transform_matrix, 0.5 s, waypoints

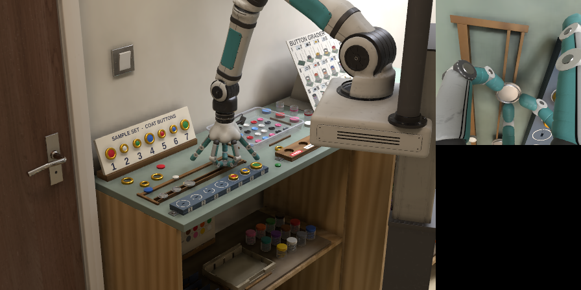R 494 -158 24, 0 0 -100, -30 95 0, 32, tips 0 -24 132, 103 -34 138, 14 19 133, -14 20 132, -103 -33 138. Base. Camera -89 1738 955, 28 -87 -40, -95 -30 -1
matrix: -0.953 -0.302 0.000 0.494 -0.302 0.953 0.001 -0.158 -0.001 0.001 -1.000 0.024; gripper: 0.032; thumb: 0.000 -0.024 0.132; index: 0.103 -0.034 0.138; middle: 0.014 0.019 0.133; ring: -0.014 0.020 0.132; little: -0.103 -0.033 0.138
base: 0.000 0.000 0.000

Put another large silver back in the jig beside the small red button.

matrix: -0.984 0.179 0.002 0.482 0.179 0.984 -0.001 -0.119 -0.002 0.000 -1.000 0.054; gripper: 0.017; thumb: 0.000 -0.022 0.131; index: 0.096 -0.031 0.142; middle: 0.013 0.018 0.132; ring: -0.013 0.018 0.132; little: -0.099 -0.032 0.140
